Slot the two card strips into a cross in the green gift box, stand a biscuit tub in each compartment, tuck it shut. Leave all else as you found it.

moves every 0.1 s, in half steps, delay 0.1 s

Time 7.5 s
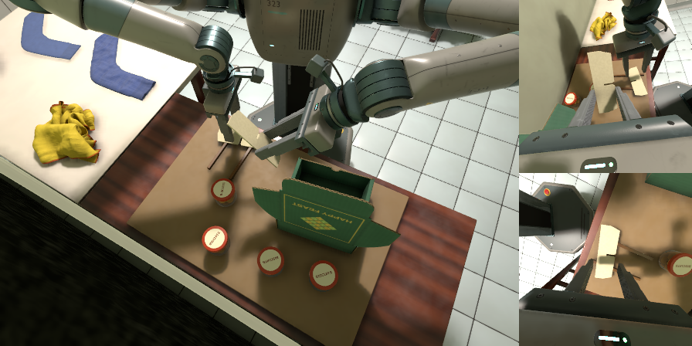C562 R468673376500600500474500403058e391575395 L490639340429569511529514595047e621583351

hold
R500498503
hold
R498498504 L497500503
R498498504
L497500503
hold
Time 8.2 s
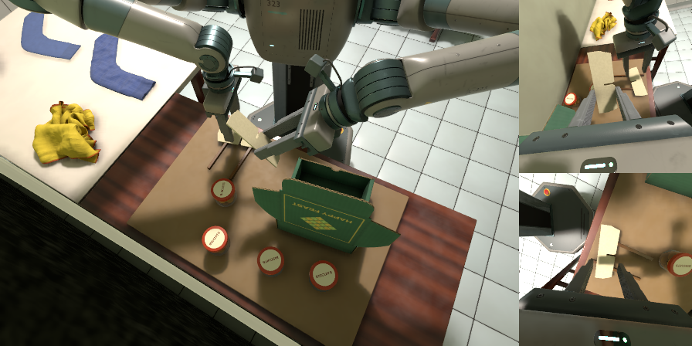C562 R468673376500600500474500403058e391575396 L490639340429569511528514595047e621583351

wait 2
R499504501
R499514501
R499528501
R500538503
R501538501
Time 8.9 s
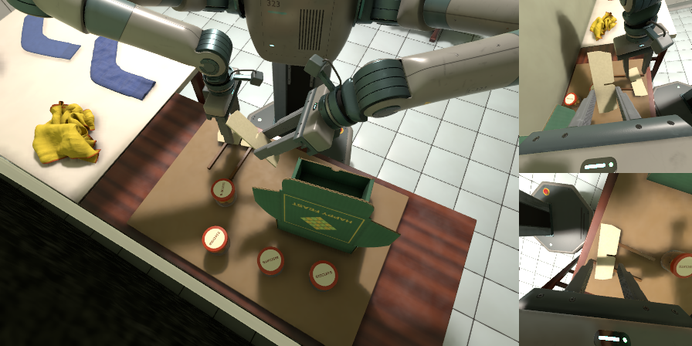C562 R468677376500600500474500403058e391578394 L490639340429569511528514595047e620583350

R500530503
R500520503
R499512501
hold
hold
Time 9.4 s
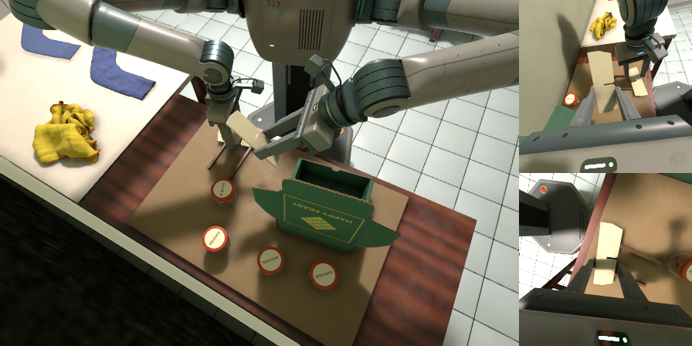C562 R468682376500600500474500403058e391580392 L490639340429569511528514595047e620583350

R501502501500500500484
hold
hold
hold
R499498501 L490498504
R499490501500500500494 L473498508
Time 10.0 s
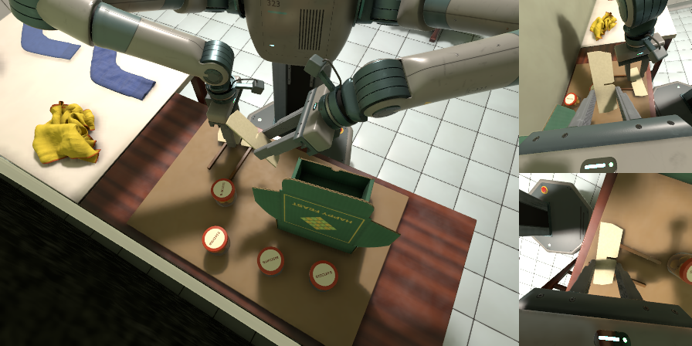C562 R468682376500600500474500403047e391581391 L490639340429569511528514595047e620583350

R500476500499500499500e496486514 L454498512
R503460500497500494500e487480525 L444498515
R507448496492498485500 L453498513
R513440491487498474500
R521436484482498465500
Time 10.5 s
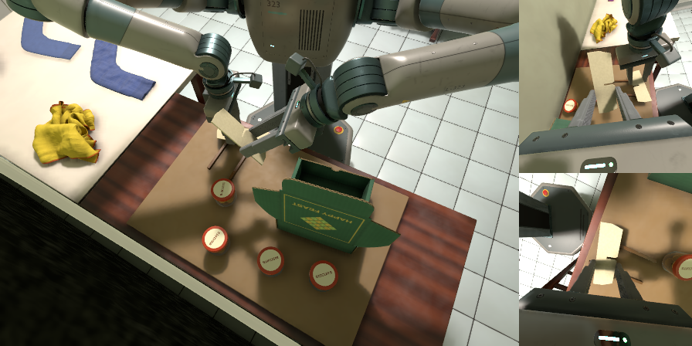C562 R468675375505600498475499403047e387578398 L481639342429569511529514595047e611579348

R525430480481500461500
R528426477481500458500
R528424475481500458500e434532570
R527424476480498456500
R527424476478498458500 L500498503
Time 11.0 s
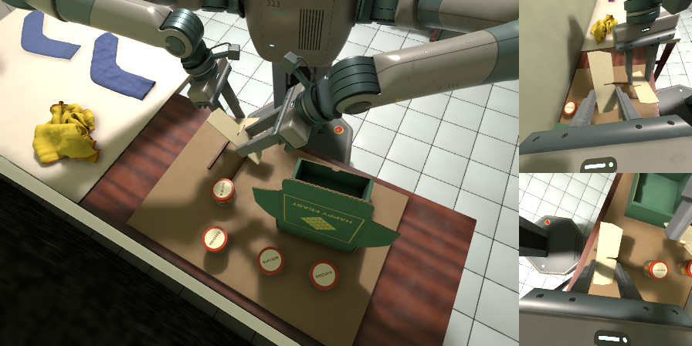C562 R474660370534593484474493404047e372584413 L480639342429569511528514595047e611579348

R528424477481498458500
R527426479481500458500
R522434480484500464500
R516448485486500472500
R512464492491500481500e486514520
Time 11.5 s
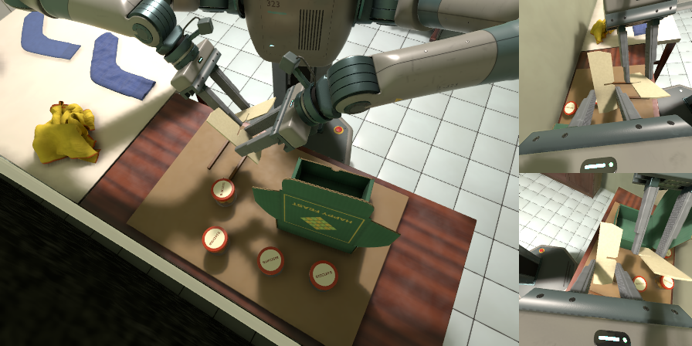C562 R479645365559576472472487405047e363593423 L480639343429569511529514595047e611579348

Re491508511
hold
hold
hold
hold
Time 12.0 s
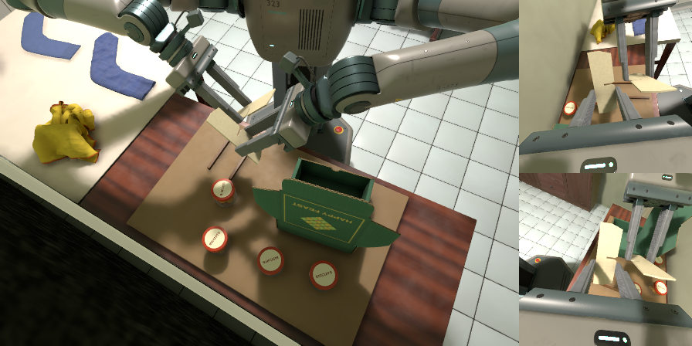C562 R480642364564571470471486405047e362593425 L480639343429569511529514595047e611579348

hold
hold
R504500502 L504498502
hold
hold
L501498501
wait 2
R500498497 L503498506
R499496493 L504500510
R495496486 L506500519
